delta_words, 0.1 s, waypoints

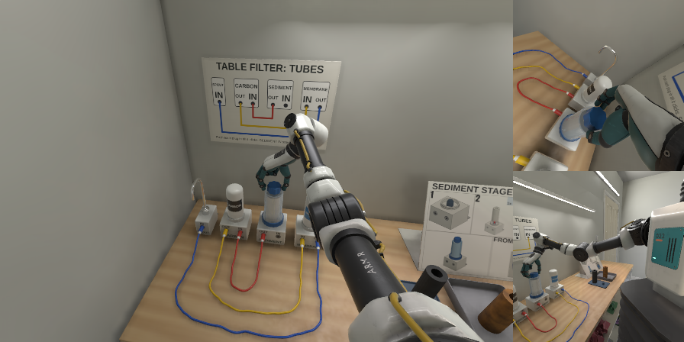R 59 493 654, 0 100 0, -99 0 14, 52, tips 15 13 124, 23 80 125, 6 80 125, -10 41 66, -22 39 60. Base. Head -36 33. Camera 725, 0 55 83, 100 0 0

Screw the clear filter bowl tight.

R right 1 cw 1 close 2t500503500i500497500m500497500r500500500l501500500 B501500501
